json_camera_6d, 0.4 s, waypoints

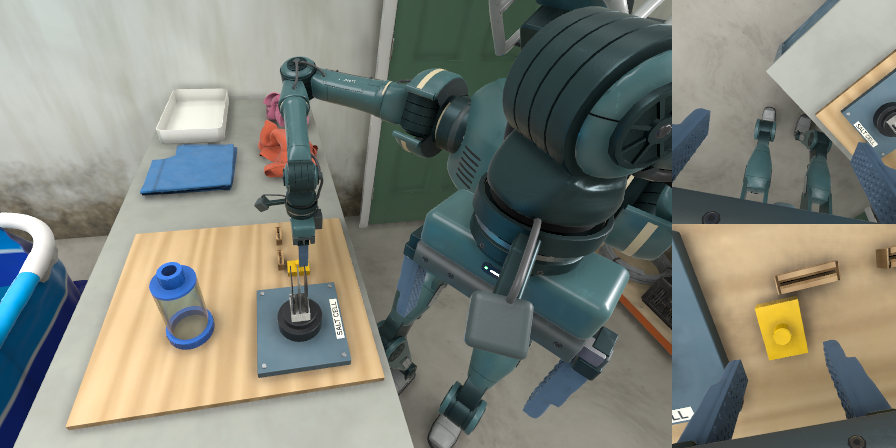R -81 64 848, -5 76 65, -17 -65 74, 60. L 109 100 296, -4 76 65, -70 -49 52, 110. Base. Camera 1484, 4 -76 -65
{"right": {"position": [-0.081, 0.064, 0.848], "rotation": [-0.984, 0.072, -0.162, -0.170, -0.647, 0.743], "gripper": 0.060}, "left": {"position": [0.109, 0.100, 0.296], "rotation": [-0.712, 0.431, -0.554, -0.700, -0.485, 0.523], "gripper": 0.110}, "base": [0.000, 0.000, 0.000]}

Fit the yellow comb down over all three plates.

{"right": {"position": [-0.085, 0.074, 0.856], "rotation": [-0.986, 0.066, -0.156, -0.161, -0.647, 0.745], "gripper": 0.052}, "left": {"position": [0.109, 0.100, 0.296], "rotation": [-0.712, 0.431, -0.554, -0.700, -0.485, 0.523], "gripper": 0.110}, "base": [0.000, 0.000, 0.000]}
